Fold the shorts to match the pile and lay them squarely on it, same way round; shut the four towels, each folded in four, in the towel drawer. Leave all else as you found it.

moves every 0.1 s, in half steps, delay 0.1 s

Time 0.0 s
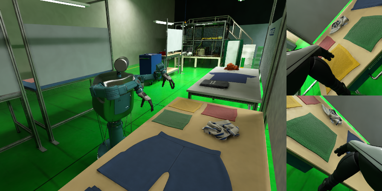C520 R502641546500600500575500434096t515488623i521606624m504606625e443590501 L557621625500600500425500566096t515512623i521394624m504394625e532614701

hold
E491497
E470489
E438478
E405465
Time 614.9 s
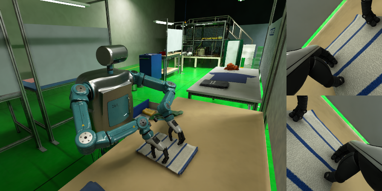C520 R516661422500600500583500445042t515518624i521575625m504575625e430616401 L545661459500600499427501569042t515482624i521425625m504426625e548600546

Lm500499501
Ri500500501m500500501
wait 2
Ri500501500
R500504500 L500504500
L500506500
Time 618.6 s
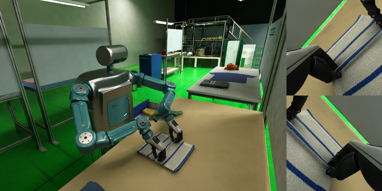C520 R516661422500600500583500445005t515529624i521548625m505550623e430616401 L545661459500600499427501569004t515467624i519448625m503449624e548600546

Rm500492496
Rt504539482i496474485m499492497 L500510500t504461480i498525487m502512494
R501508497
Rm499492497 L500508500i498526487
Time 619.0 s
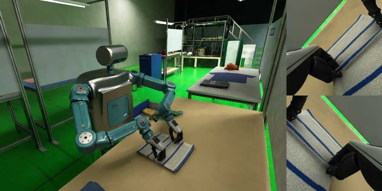C520 R516661422500600500583500445003t516530624i522549625m506547622e430616401 L545661459500600499427501569003t516467624i521448625m502450624e548600546

Rt504540482m499491496 Lt504460480m503512494
hold
L500510500t504459480i498526486
Rt504540481
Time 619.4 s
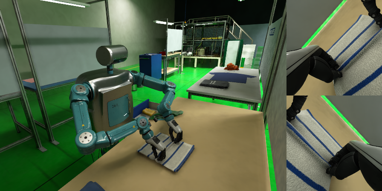C520 R516661422500600500583500445003t516531624i522549625m507547623e430616401 L545661459500600499427501569003t517467625i521449625m506450625e548600546

R499508498
hold
hold
R501506497
L500508500
R499508498
R499508498
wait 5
R499494498497500499500 L499496503502500499500
R499480498 L499482503501500497500
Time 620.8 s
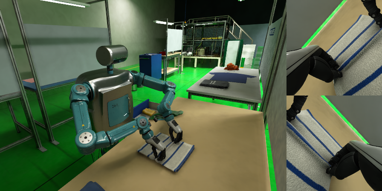C520 R516661422500600500583500445003t516531624i522549625m507547623e430616401 L545661459500600499427501569003t517467625i521449626m507450625e548600546

R499464498496500497500 L498466501498500496500
R498452501498500496500 L498452501496500497500
R496442502497500495500 L499442503496500495500
R498436501495500494500 L497438504497500495500
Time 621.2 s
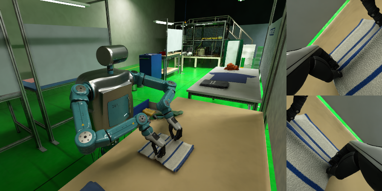C520 R516654422502600499583498445002t516531624i522549625m507547623e431614400 L545654459502600498427502569003t517467625i521448626m507450625e549598547

R498434501494500492500 L497434504494500492500e508464503
R498434501492498488500 L497434504490500489500m498513493
R498436501491498486500e498474487 L499436503490500487500
R498436501489498485500e501472488 L497436504490498487500i497527486
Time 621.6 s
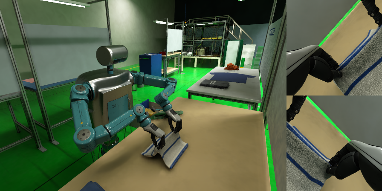C520 R516640423508599494583490446002t516531624i522550625m507547623e431610398 L545641459508599493428510568003t517467625i521448626m506450625e551591548

R498436501489498485500 L497436504488498488500t504459479
R498436501491500486500 L499436503488498488500
R500436500491500486500m498490495 L499436503490498487500i497528485m500514492
R501438502491498486500 L499438503490500487500
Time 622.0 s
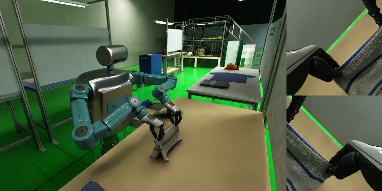C520 R516627423519597487582477447002t516532624i522550626m507548623e432605396 L544627460517597485429523566002t517466625i522448626m505450626e552587550

R501442502491498486500 L499444503490500489500
R500448500492498488500 L499448503491498491500i497528485
R500460500493498490500 L498458501492498493500e503478501
R500470500495500494500e502482495 L498468501493500494500
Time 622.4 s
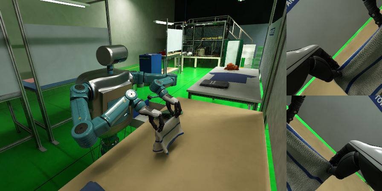C520 R516614423528594482580466450002t516532624i522550626m506548624e433601395 L545614460525594478430533564002t517466625i521448626m506449626e552583550

R500484500498500496500 L500484500496500495500
L500494500499500498500
R500500500
R500500500
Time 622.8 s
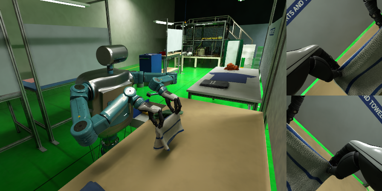C520 R516610423531593480579463451002t516532624i522550626m506548624e433599394 L544610460528593475431537562002t517466625i521448626m506449626e552580550

hold
hold
hold
hold
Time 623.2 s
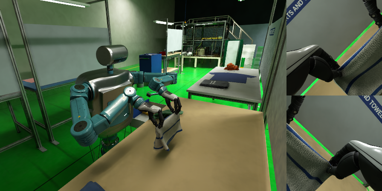C520 R516610423531593480579463451002t516532624i522550626m506548624e433599394 L544610460528593475431537562002t517466625i521448626m506449626e552580550

B497500500
B487501500
B473501500
B459501499
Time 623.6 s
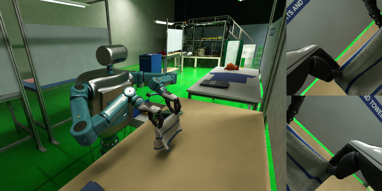C520 R514610424531593480579463451002t516532624i522550626m506548624e429599398 L542611462527593476431537563002t517466625i521448626m506449626e548580554

B449502499
B443502500
B440502500
B441502499
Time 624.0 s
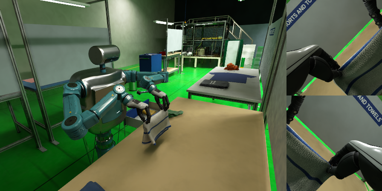C520 R498610437531593480579463451002t516532624i522550626m506548624e415599409 L527610474527593475431537563002t517466625i521448626m506449626e535580565

B445503499
B453502500
B464501500
B477501500
